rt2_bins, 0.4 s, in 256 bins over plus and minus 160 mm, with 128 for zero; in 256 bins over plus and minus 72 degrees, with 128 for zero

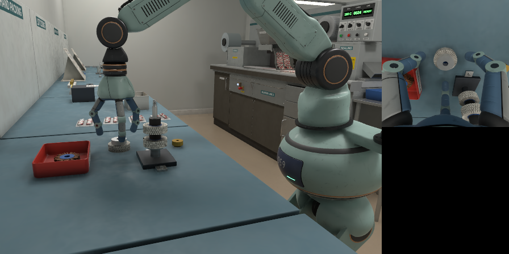R 568 9 51, -1 0 -100, -95 33 1, 86, tips 0 -51 147, 44 25 147, -44 25 147. Base. Camera 533 784 264, -20 -95 -26, -98 20 2

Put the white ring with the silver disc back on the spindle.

0 128 128 119 128 128 128 117 128 132 128 124 126 128 131 126 128 128 128 128
